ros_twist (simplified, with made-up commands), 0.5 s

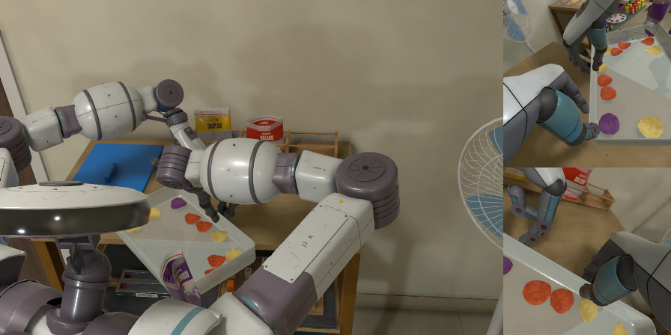R 677 30 48, 0 1 -100, 88 -47 -1, 0, tips 22 50 153, 30 69 154, 6 70 154. L 759 167 64, -25 11 -96, 16 98 7, 11, tips 26 -36 153, 23 -82 155, 9 -54 91. Camera -256 -485 947, 75 33 -58, 38 -93 -4

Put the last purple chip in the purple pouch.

right_twist: {linear: {x: 0.000, y: 0.000, z: 0.000}, angular: {x: 0.00, y: 0.00, z: 0.00}}
right_gripper: {position: 0.000}
right_thumb: {thumb_x: 0.004, thumb_y: 0.034, thumb_z: -0.015}
right_index: {index_x: -0.002, index_y: -0.023, index_z: -0.010}
right_middle: {middle_x: 0.000, middle_y: -0.009, middle_z: -0.005}
left_twist: {linear: {x: 0.009, y: -0.005, z: 0.075}, angular: {x: 0.00, y: 0.00, z: 0.00}}
left_gripper: {position: 0.011}
left_thumb: {thumb_x: 0.000, thumb_y: 0.002, thumb_z: 0.000}
left_index: {index_x: 0.000, index_y: 0.000, index_z: 0.000}
left_middle: {middle_x: -0.001, middle_y: -0.001, middle_z: 0.002}
